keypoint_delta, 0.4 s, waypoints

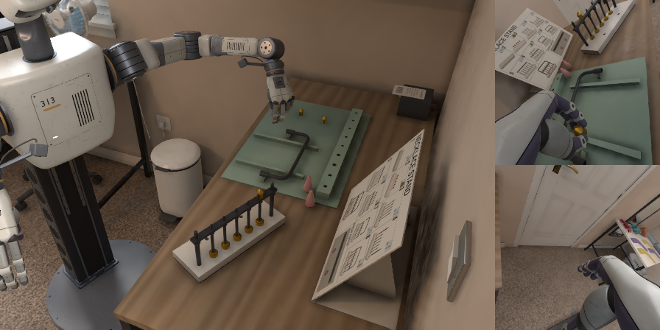R -436 655 547, 0 100 0, 39 0 -92, 96, tips 15 -12 123, 21 106 124, 4 106 125, -13 107 122, -28 104 102. L 88 789 1241, 0 100 0, -28 0 96, 9, tips 15 -35 124, 24 -57 125, 7 -59 125, -10 -41 59, -22 -40 54. Base. Camera 897, 0 62 78, 100 1 0

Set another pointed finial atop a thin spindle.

R500500500 L468471346498500489499500508t501494498i499503499m500502499r500500501l500500500 B500500500
